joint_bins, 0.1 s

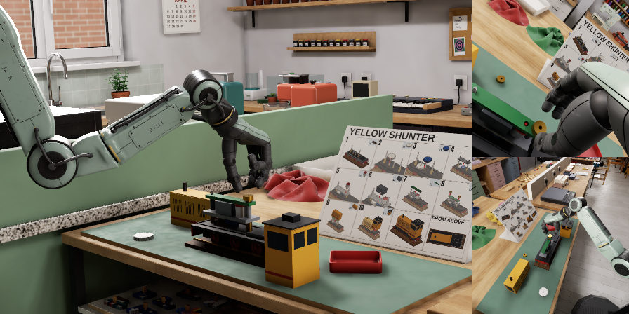R joints 42 13 106 20 -84 -28, 552 -300 184, 5 -1 -100, 99 -16 6, 34, tips 19 30 149, 31 83 150, 8 83 150, -13 48 80. Torso joints 787. Camera -829 -1331 532, 78 60 -17, 60 -80 -4

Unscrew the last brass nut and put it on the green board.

128 127 125 128 131 127 71 128 129 128 128 126 128 129 127 128 128 128 128 128
